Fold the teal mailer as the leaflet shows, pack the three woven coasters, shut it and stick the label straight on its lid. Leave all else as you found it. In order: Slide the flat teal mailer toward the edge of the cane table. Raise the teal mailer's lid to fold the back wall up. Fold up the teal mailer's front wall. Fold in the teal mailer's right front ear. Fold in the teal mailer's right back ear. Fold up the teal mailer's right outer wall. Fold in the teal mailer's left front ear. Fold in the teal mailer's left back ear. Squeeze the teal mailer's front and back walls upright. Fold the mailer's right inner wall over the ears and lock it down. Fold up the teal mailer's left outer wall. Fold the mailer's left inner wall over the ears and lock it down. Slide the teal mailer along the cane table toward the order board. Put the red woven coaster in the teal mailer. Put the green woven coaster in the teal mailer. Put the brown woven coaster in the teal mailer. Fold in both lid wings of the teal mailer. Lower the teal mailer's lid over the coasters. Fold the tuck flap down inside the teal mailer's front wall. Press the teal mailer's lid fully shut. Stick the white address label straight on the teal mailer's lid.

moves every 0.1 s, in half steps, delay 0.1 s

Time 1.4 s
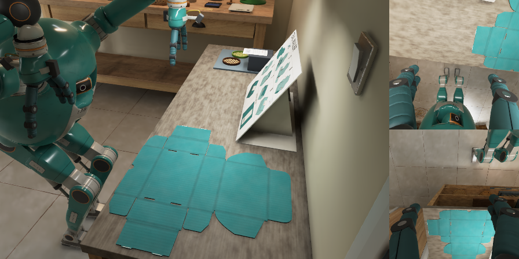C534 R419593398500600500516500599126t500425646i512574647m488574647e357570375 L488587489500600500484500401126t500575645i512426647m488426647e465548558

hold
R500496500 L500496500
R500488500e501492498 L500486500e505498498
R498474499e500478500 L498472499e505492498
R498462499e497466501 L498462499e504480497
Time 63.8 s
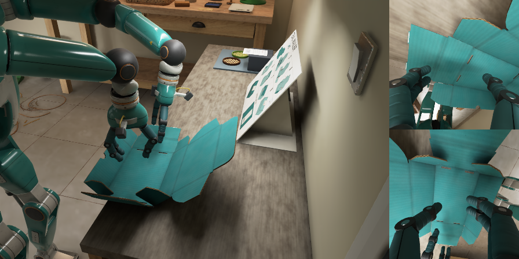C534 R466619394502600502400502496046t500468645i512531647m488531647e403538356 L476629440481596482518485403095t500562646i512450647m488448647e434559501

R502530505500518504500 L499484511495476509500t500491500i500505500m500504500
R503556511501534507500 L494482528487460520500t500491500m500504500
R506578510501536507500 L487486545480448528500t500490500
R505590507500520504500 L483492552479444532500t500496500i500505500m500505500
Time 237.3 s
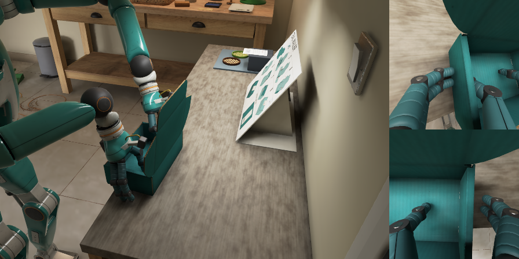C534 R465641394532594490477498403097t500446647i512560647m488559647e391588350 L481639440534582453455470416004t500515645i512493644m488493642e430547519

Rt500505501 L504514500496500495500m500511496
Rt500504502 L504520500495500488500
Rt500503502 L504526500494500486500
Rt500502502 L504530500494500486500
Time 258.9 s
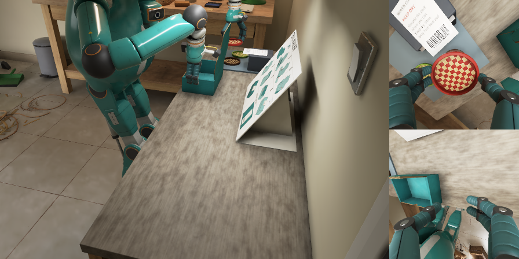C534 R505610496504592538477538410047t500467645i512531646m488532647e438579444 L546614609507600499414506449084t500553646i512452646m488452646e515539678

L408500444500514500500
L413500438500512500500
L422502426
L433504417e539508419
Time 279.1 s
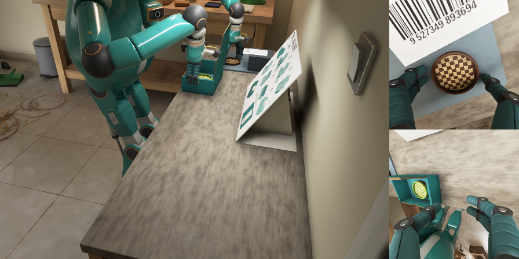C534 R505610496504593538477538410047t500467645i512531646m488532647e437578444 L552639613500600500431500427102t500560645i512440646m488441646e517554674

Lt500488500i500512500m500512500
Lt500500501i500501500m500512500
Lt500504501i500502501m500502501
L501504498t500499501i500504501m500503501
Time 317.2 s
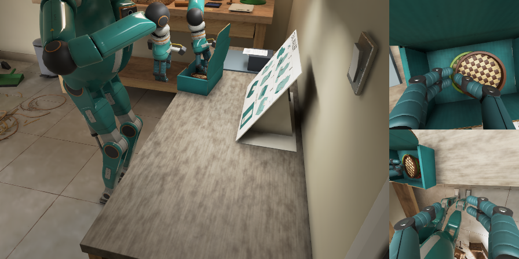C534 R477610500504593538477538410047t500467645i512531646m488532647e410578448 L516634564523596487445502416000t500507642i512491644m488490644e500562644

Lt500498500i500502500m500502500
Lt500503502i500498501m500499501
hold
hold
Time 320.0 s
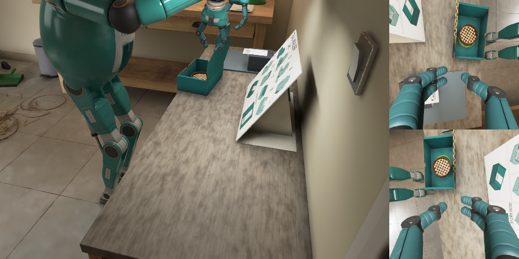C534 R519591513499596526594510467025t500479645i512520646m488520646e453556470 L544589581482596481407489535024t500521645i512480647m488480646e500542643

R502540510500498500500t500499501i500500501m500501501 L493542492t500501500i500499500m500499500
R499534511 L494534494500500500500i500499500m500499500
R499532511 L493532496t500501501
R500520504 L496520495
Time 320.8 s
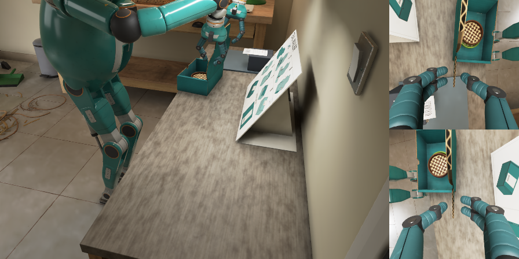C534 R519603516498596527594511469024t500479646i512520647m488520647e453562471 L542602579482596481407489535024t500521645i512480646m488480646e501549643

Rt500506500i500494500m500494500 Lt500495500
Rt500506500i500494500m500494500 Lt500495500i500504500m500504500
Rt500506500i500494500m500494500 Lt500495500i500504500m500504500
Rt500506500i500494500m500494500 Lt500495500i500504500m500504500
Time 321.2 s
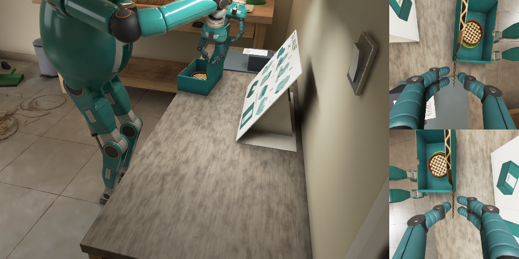C534 R519604516498596527594511469009t500487646i512513647m488513647e453562471 L542602579481596481407489535013t500515645i512485646m488485646e501549643

Rt500506500i500494500m500494500 Lt500495500i500504500m500504500
Rt500506499i500494499m500494499 Lt500495500i500504500m500504500
Rt500504498i500496498m500497498 Lt500495500i500504500m500504500
Rt500509495i500493496m500494496 Lt500498500i500504500m500504500
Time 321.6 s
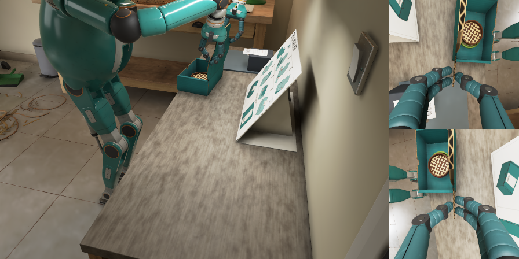C534 R519603516498596527594511469000t500491646i512508648m488508647e453562471 L542602579481596481407489535002t500509646i512489646m488489646e501549643

Rt500513493i500490494m500491495 Lt500501500i500504500m500501500
Rt500512494i500490495 Lt500497499i500501500
Rt500512494i500489495 Lt500491496i500503498m500504498
Ri500489496 Lt500486494i500507497m500508497
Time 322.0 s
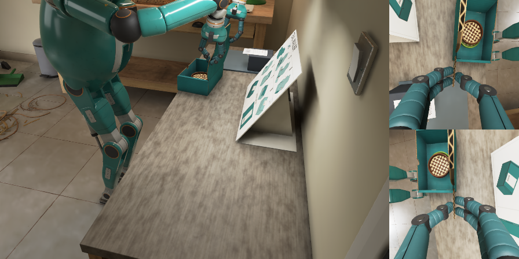C534 R519604516498596527594511469000t500492645i512508646m488507646e453562471 L542602579482596481407489535000t500508646i512491647m488490646e501549643

Lt500487494i500509496m500510496
hold
Li500510496
R499500502500504500500 L499500502500496500500
R494498503497524501500 L491498504502476501500
R490498506496544503500 L483498507504452500500
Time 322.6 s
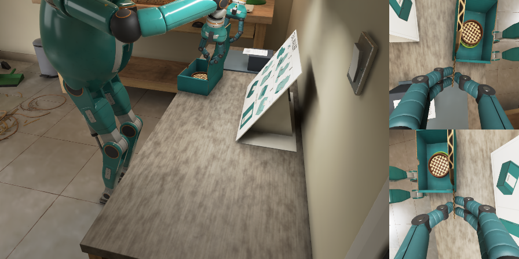C534 R519604516499596527593511466000t500492645i512507647m488507646e452562470 L542602579482597481406489532000t500506645i512491646m488491646e500549645

R488496510496554503500 L477498506505442498500
R486498513495556502500 L475498505504440497500
R485500515496556500500 L474498502500440496500
R486500518497554496500 L473498499498440495500i500507497m500512495e491482543
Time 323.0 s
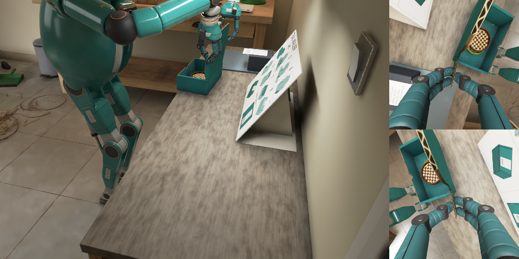C534 R517603518506597523576510436000t500492645i512506646m488509646e450563468 L538602580491597479401490496000t500506645i512492646m488489647e499548653

R487500520499556493500i500492496m500488495 L471500496496438495500
R486502522500556491500 L470502493494440494500
R485504524501554489500 L470504493493442492500
R487506525501554485500 L468506492490442490500
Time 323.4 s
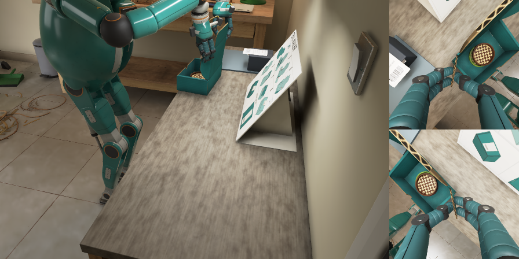C534 R513603522521597515541506409000t500493645i512507647m488509646e446564464 L532602580508597476414494449000t500506645i512492646m488490646e496544663

R487510525503554481500e491524500 L469508490487442486500
R487512525504552480500 L469512490485442485500
R488516523505550478500 L469514490483444484500
R488520523507548474500 L472516489480446482500i500509496m500510496
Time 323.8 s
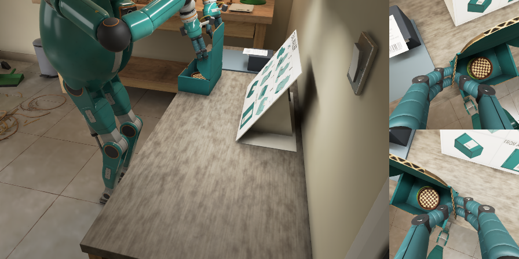C534 R511604526536593507508504400000t500493645i512507647m488508646e445567464 L526603579526593475439495421000t500506645i512492646m488490646e495543667

R488522523509546471500 L473518488477448479500
R489524521510546469500i500490496m500490497 L473520488476450478500
R490526519512544465500 L474522489472452476500
R490526519513540464500 L477520488470454475500
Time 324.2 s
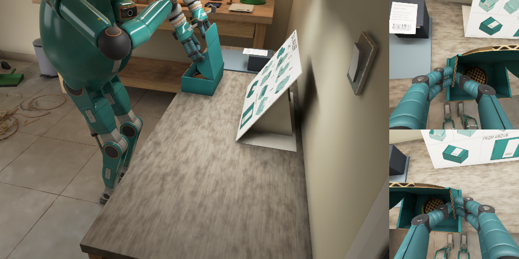C534 R508607530556583497476512404000t500492645i512507646m488508646e444575466 L521606577549584475471488405000t500506645i512492646m488490646e496549666

R490528519515538463500 L477522488469456474500
R490526519515534463500e508512515 L480522487467460473500
R493524521513526468500e543430505 L482520491472468476500
R498518517511516474500e567370511 L489514492480478482500e505526464
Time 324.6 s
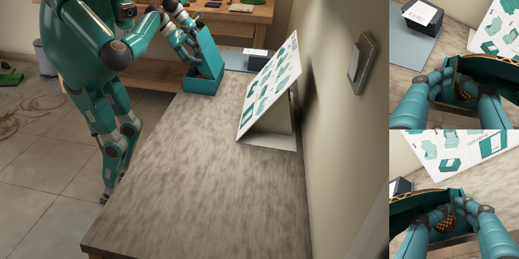C534 R506611534574566487457532416000t500492645i512506646m488508646e443584470 L516611575571567476498469405000t500506645i512492646m488490646e496563660

R499518511510512481500e572352532 L491512491482484486500e518464449
R495518509509512482500e572360561 L491512491484484487500e527414424
R498512504506512485500e558390570 L494510494488486489500e520412420
Re530440546 L499504497493492492500e509450450
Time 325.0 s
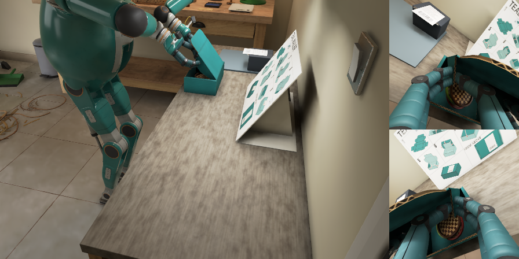C534 R505614536582554483454546424000t500492645i512507646m488508646e458556477 L514613573581555479507455411000t500506645i512490646m488491646e499559649

R506500497498496508500 L506496501504504505500
R515486490491482529500 L517482502522518523500
R518474483484468543500 L524470506535530532500
R517474482476456544500 L522470510539542530500
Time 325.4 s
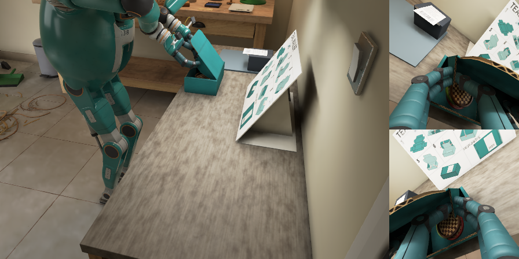C534 R506614535580558484454542422000t500492645i512506646m488508646e460543479 L515613574578558479507458409000t500506645i512491646m488491646e500547646

R510482481475450539500e460414474 L519480515538550523500
R509484480474446531500e462424482 L518484517536554517500
R511486479476442528500e464434487 L520484518534558513500
R511488476477440526500 L521486516533560511500
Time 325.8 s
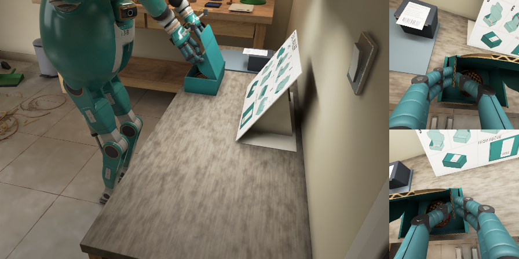C534 R508609531564577496475515404000t500492645i512507646m488507646e451524473 L519608576559577475479485403000t500506645i512491646m488491646e496530657

R512490477476440523500 L524486515531560510500
R514490478478438520500 L524488515528562508500
R514492482483446516500t500508496i500494497m500495498e491456518 L523490512521554507500t500493496i500507497m500505498e486468506
R508496489491468509500t500501500i500498500m500499500e496470516 L512496507512530504500t500499500i500501500m500501500
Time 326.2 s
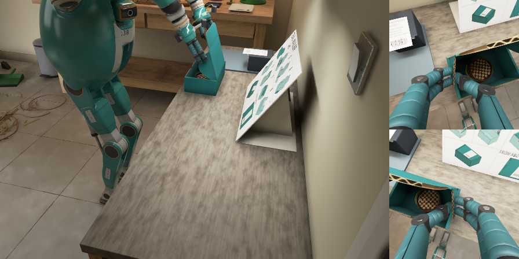C534 R511607526549587507518498402000t500492645i512507647m488507646e445514473 L523605580541587472440502420000t500506645i512491646m488491646e492520662

Rt500499500i500501500m500502500 Lt500501500i500499500m500499500
Rt500498500i500502500m500504500 Lt500502500i500497500m500497500
Rt500497499i500503499m500505500 Lt500503500i500497500m500496500
R500502500t500494499i500506499m500507500 Lt500508500i500494500m500494500
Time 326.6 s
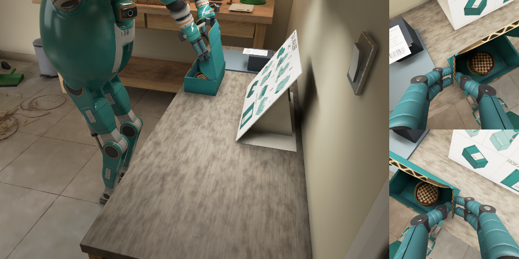C534 R512606524544589510531495405003t500489646i512509647m488509646e445510475 L525605581535589471430505429003t500509646i512489646m488489646e491518662

Rt500491500i500509500m500509500 Lt500511500i500492500m500492500
Li500495500m500495501
Li500497500
Lm500499500
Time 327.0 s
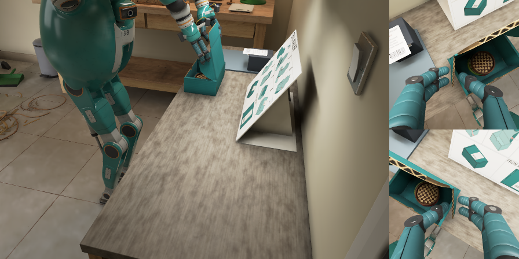C534 R512606524544589509531495405019t500481645i512517646m488517646e445510475 L525605580536589471430505429019t500518646i512482647m488482646e491518662

R494490499 L496492503
R484466496 L487468511
R476454489507508504500t500498500i500503500m500503500 L484454521496492507500t500503500i500497500m500497500
R478470477528528515500 L493468530482472525500
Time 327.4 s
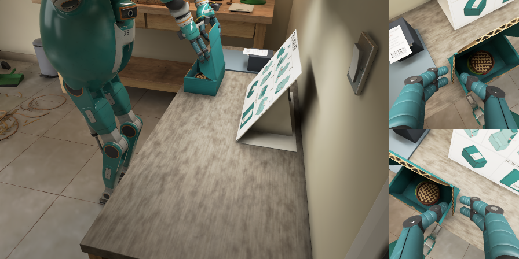C534 R510602524544589510531495405022t500480646i512519647m488519646e440507472 L523600582535589471430505428021t500520646i512481647m488482646e488515666

R488490467547544523500t500498500 L505490537468456542500
R497500464554550527500 L512500536463448548500
R497500467556550527500 L514500533463448548500
R495498468555552529500 L511500531465448549500
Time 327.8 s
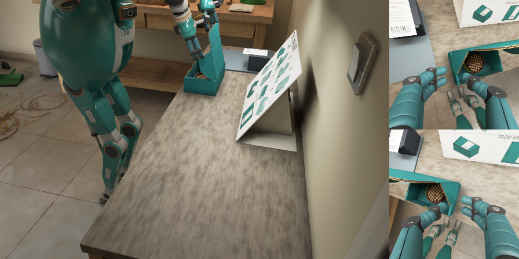C534 R507599518537590524503525403027t500478646i512521647m488521646e434511464 L523598588521590462455475415027t500523646i512479647m488479646e485518675

R496502469555550529500 L511504526465450549500
R504510471556548530500 L516512525464452551500
R509520471557546533500 L522522523463452553500
R514522474557544533500 L524526519465454554500
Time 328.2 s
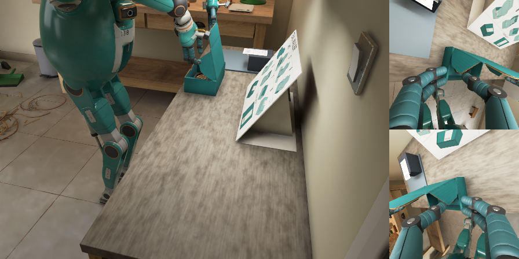C534 R507600512532582547461557428027t500477646i512521647m488521646e427522454 L525599594506582444503443418027t500523646i512478647m488479646e481527685

R517524477557544533500 L522526514464454555500
R516522486557542537500 L520524506465458556500
R517520493557538542500e513554498 L520522501467462562500e511550497
R519518499558532545500e523552503 L517520493470468565500
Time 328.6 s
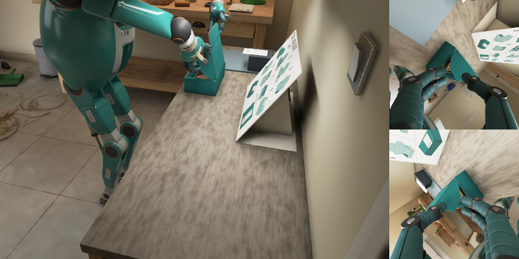C534 R510605508531563571424562479027t500477646i512521647m488521646e426539450 L531604596497563422558438447027t500523646i512478647m488479646e482541689

R521516502555526545500 L516516488471472566500
R520518506553524544500 L513520484472474565500
R519506508544520537500 L513510484477478551500
R511506506528512524500 L506506489486488531500
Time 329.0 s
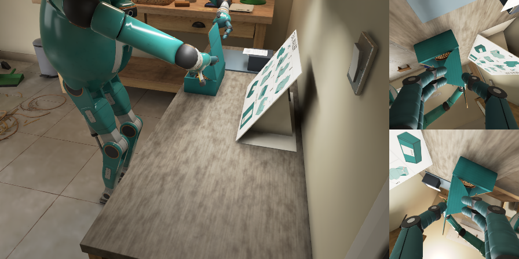C534 R514608509530542586408535515027t500477646i512521647m488521646e431550452 L534607593489542410590466473027t500523646i512478647m488479646e485552685

R504504505513506509500 L500502496492494514500
R499502502504502502500
hold
R500500500500500500500
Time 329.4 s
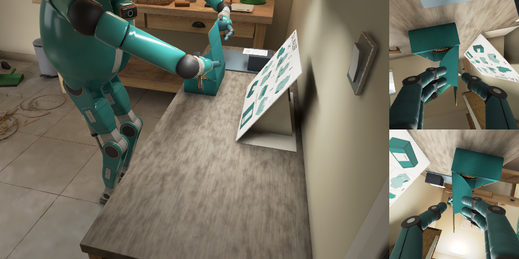C534 R515609510531536588406526522027t500477646i512521647m488521646e432552452 L534607592488536407594474478027t500523646i512478647m488479646e486553685

hold
R502500508t500505500i500495500m500496500 L500500487500502500500
R510498528499504502500 L498500458501504503500
R514496542t500505500i500495500m500496500 L495500438501504503500
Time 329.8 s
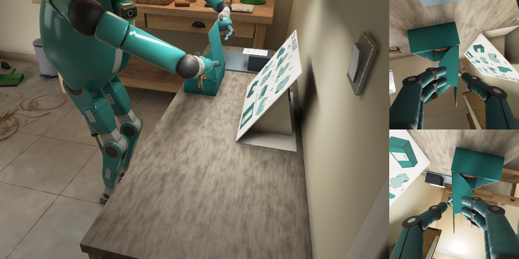C534 R516609511531536588406526523023t500480646i512519647m488520646e432552452 L534607590487536408594474477027t500523646i512478647m488479646e486554684

R513498539t500502499i500499499m500499500 L492500443
R508500527t500508497i500494498m500495499 L491500457
R501500514t500501500i500499500m500500501 L490500463
Rt500505498i500495499m500496499 L490500463
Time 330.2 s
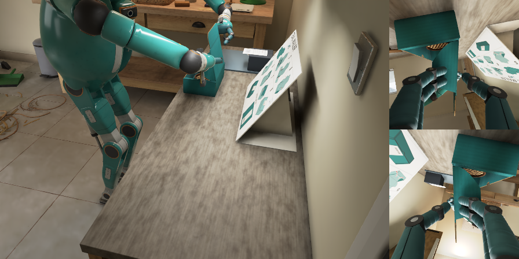C534 R518608518532537587406525524012t500486644i512514646m488515646e435552454 L533607579486536408594475476027t500523646i512478647m488479646e490555679

Rt500497502i500501501m500501501 L489500460e510496481
L490500463m500499501
L495500468
R501500503 L497500471
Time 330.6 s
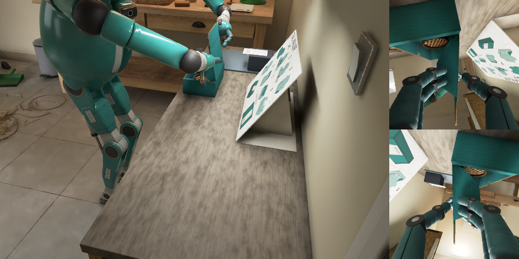C534 R518608518532537587406526524013t500484645i512514646m488514646e434551454 L530607572486536408594475476027t500523646i512478647m488479646e491554675

Rt500499500i500501500m500502502 L499498472
Rm500503502 L501498478
L499500488
hold
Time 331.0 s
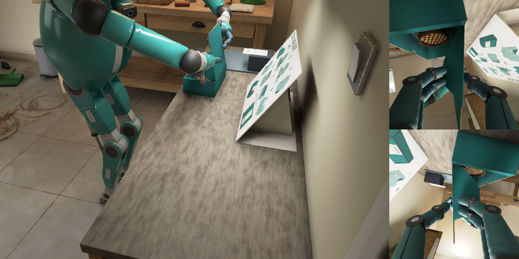C534 R518608518532536587406525524015t500483646i512515646m488515647e435551454 L530607566486536408594475476028t500523646i512478647m488478647e493555671

Rm500503501 L500500500t500497500i500503500
Lt500494500i500505500m500501500
Lt500497500i500505500
Lt500500499i500505500
R500500500500502500500 Li500505500
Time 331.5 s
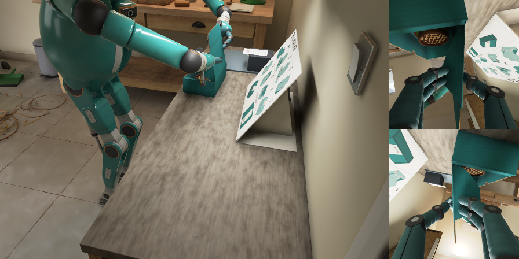C534 R518608518532536587406525524015t500483646i512515646m488516647e435552454 L530607566486536408594475476023t500520646i512483647m488477647e493555672

Li500505500
Lt500498499i500501499m500503499
Lt500487496i500508497m500510497
Lt500478491i500514494m500517494
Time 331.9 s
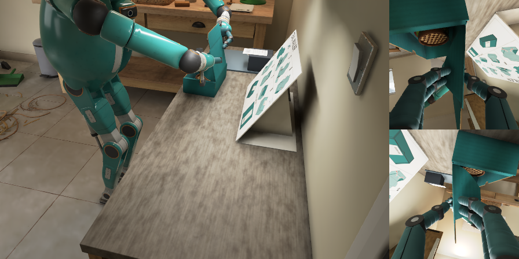C534 R518608518533536587406525524016t500483646i512515646m488516647e434551454 L530607566486536408594475476022t500521645i512486647m488479647e493555672

Rm500501500 Lt500476489i500518492m500519493
Lt500485493m500512495
Rm500499499 Lt500493499i500513495m500506499
hold
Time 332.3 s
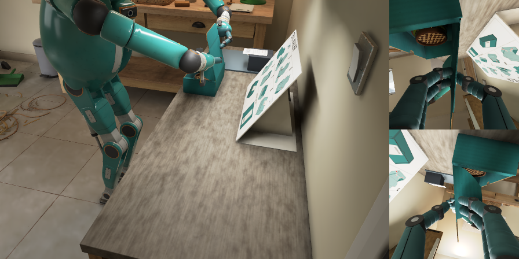C534 R518608518533536587406525524016t500483646i512515646m488517647e434551454 L530607566486536408594475476002t500509641i512491645m488489644e493555672

Rm500499500 Lt500492498
Rm500499500 Lt500490496i500514494m500508497
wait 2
R502502522501502498500t500497500i500504500m500503500
R502502542498502495500 L500502500499502497500i500515493
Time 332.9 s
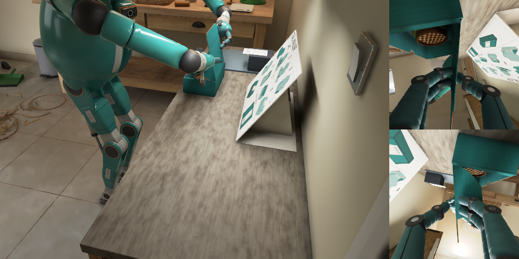C534 R518608518533536587406525524015t500483646i512515646m488516647e434551454 L530607566486536408594475476002t500510643i512492646m488489645e493555672

R495504547496502486500m500505501 L493504501497512485500t500488495i500516493m500509497
R487506541494502477500m500506502 L482508500494524474500t500486494i500518492m500511496
R485510533493502471500m500505502 L477510497494528469500t500484492i500520490m500512495
R486510526491500470500 L479512498496526469500t500483491
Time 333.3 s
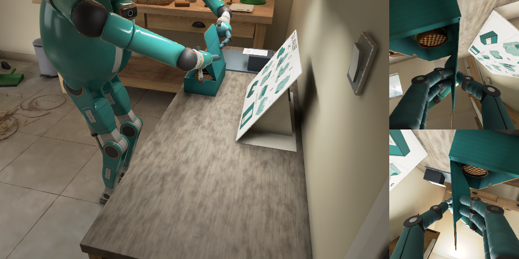C534 R517609526537535586410535525022t500480646i512519646m488519646e433554453 L529608568482536408589465469001t500510643i512492646m488490645e493557672

R486510518491500470500 L478512499498526470500i500521489
R484512509493502471500 L479514500498526470500t500483492
R482514504493502471500m500499500 L479514500500526470500
R485514503493500471500m500498500e472534492 L479514500503524470500
